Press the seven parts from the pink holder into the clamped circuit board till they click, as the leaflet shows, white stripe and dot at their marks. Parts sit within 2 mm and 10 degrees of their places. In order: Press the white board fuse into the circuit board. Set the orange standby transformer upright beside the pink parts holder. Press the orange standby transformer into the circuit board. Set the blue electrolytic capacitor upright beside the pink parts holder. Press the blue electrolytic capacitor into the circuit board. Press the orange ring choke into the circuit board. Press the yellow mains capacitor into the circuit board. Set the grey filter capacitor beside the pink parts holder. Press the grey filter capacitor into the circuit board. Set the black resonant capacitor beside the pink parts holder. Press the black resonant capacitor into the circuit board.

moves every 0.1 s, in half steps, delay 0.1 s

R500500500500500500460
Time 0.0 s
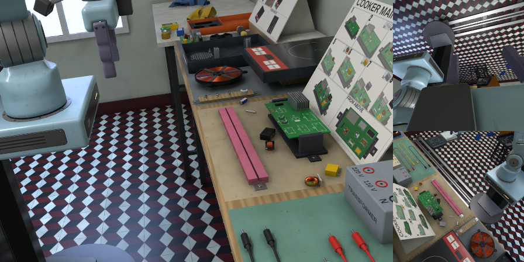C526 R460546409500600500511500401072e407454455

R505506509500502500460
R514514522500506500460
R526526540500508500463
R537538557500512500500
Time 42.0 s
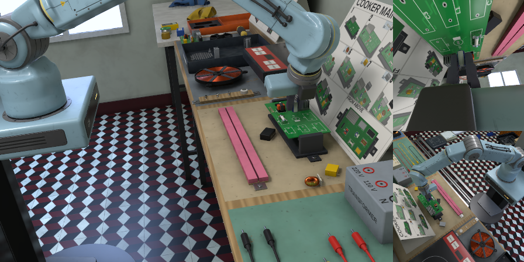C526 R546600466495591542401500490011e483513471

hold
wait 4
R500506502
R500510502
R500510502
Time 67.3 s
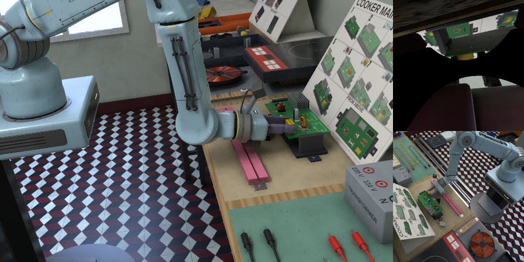C526 R540603448597520511489500599032e475513446

hold
R500500500
R500496498
R495480497
R491462497
R486444502507500503500e472440502
R485438510516502510500e465428509
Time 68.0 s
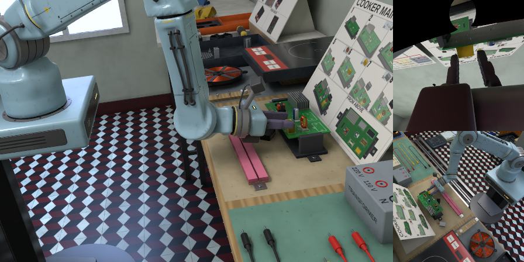C526 R539599447597520511489500599032e473509447

R490466528534508525500e475440520
R497504549554514538520e485460523
R499524561561520543500e493474521
R498524563562526545500e493478519
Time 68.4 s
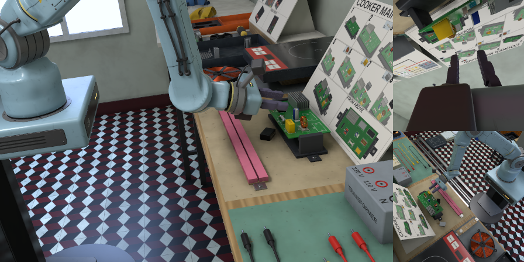C526 R537592453594533513497473596032e468496450

R496520565560528545500
R496518565558532548500
R494514568556536546500
R492512568552540547500
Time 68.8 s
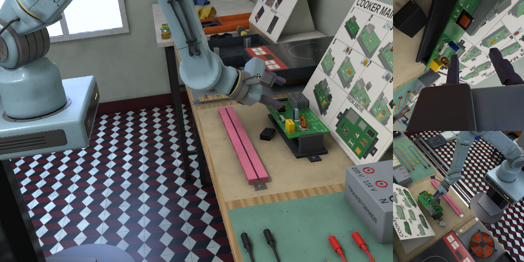C526 R537597467581556514531438572052e466492454

R493508570550542547500
R495504570546544548500
R497504571544548548500
R497504573540552547500
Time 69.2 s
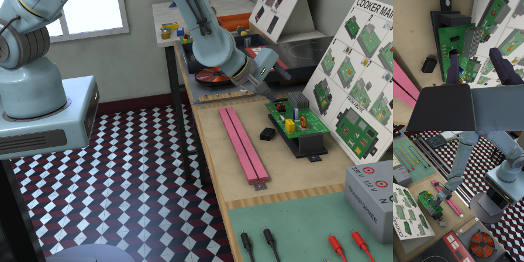C526 R536599482564575516570435530052e466489460

R497504571534554547500
R501504573532556550500
R505510570528556548500
R504516568523556545500
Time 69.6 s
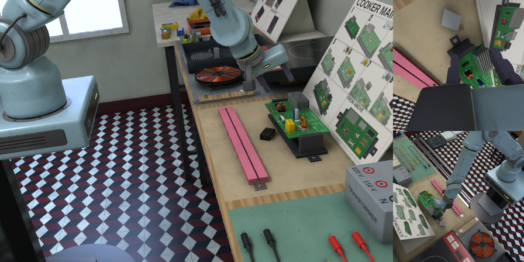C526 R536600498541589518590462480052e469488476

R506526562517552542500
R508536549511544535500e523544585
R507540531506528523500
R503536518502514512500
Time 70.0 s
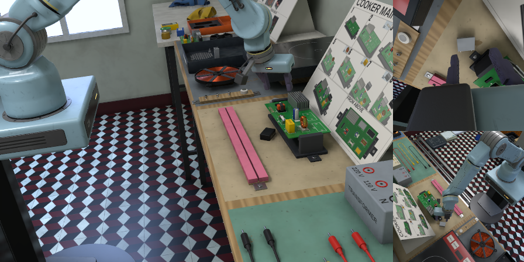C526 R538605511520596520582495443052e474494496

R501520504
hold
R500500500500500500500
hold
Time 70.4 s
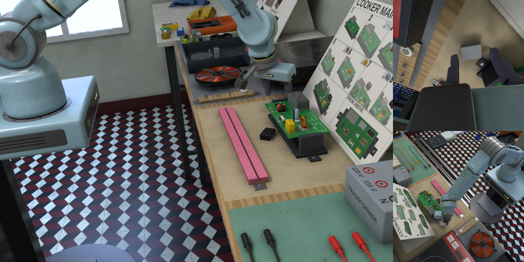C526 R538610513516597520578500437052e477499499

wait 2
R500508498
R500518498500502500500
R502524500
R502524500
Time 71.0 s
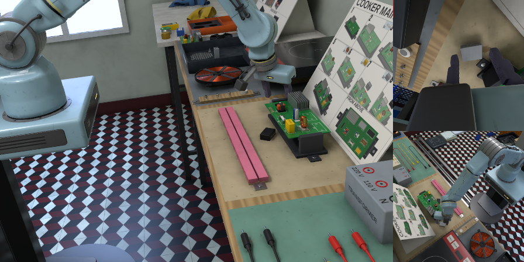C526 R538612513516597520578500437052e477500499

R504522497
R506514497
R504506499
hold
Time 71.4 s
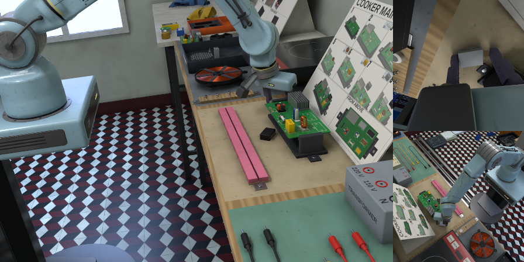C526 R539616512516597520577500437052e479503498

hold
R500500500500500500460
R500500500500500500460
R500500500500500500460
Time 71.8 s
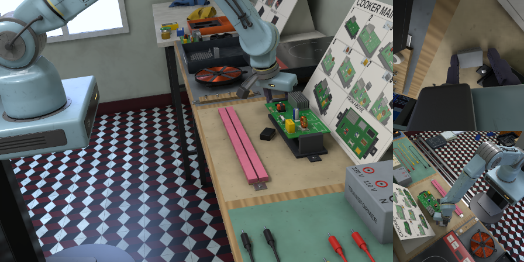C526 R539616512516597520577500437044e479504498

R500500500500500500462
hold
hold
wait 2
R500478498
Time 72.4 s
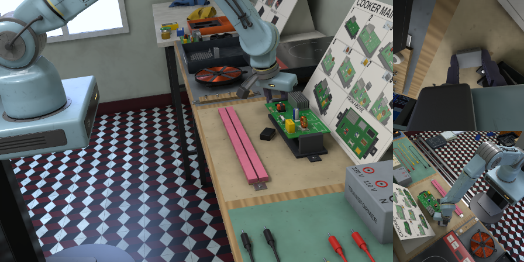C526 R539616512516597520577500437037e479504498

R495456495500498500500
R481432485500488500500
R465422467498476502500
R438432441496458503500
